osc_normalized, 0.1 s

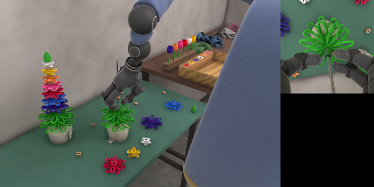R 570 87 158, 31 12 -94, -2 99 12, 24, tips 0 -24 159, 15 22 160, -15 22 160. Camera -119 553 674, 67 -56 -49, -63 -78 3

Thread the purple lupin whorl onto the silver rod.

[-0.097, -0.014, 0.026, 0.003, 0.016, 0.027, 0.69, 0.000, 0.000, 0.000, 0.000, 0.000, 0.000, 0.000, 0.000, 0.000]
